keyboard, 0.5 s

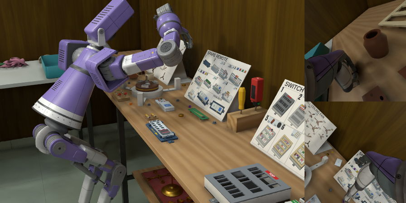R 134 386 1940, 0 100 0, 80 0 59, 96, tips 15 -12 123, 21 106 124, 4 106 125, -13 107 122. L -363 696 2668, 0 100 0, 28 0 -96, 0, tips 18 -35 106, 19 -55 108, 6 -43 70, -10 -40 61. Base. Camera 696, -1 34 94, 100 3 0

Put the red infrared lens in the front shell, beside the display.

L> r7 index 0 1 0 middle 0 0 -6 ring 0 -1 -4
